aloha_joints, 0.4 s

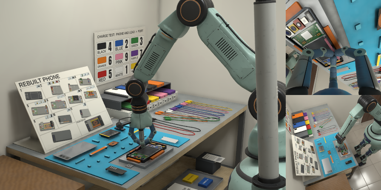R joints -6 32 111 -19 34 80, 444 7 28, -2 -17 -99, 53 -84 13, 3, tips 0 -8 133, 10 6 134, -7 4 132. Torso joints 290. Base. Camera -320 1192 614, 53 -81 -26, -84 -55 1
[-0.105, 0.551, 1.931, -0.323, 0.600, 1.389, 0.02, 0.000, -0.008, 0.133, 0.010, 0.006, 0.134, -0.007, 0.004, 0.132, 0.290, 0.000, 0.000, 0.000]

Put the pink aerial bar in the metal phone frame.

[-0.114, 0.589, 1.879, -0.313, 0.675, 1.420, 0.00, 0.000, -0.006, 0.131, 0.005, 0.003, 0.131, -0.005, 0.005, 0.131, 0.290, 0.000, 0.000, 0.000]
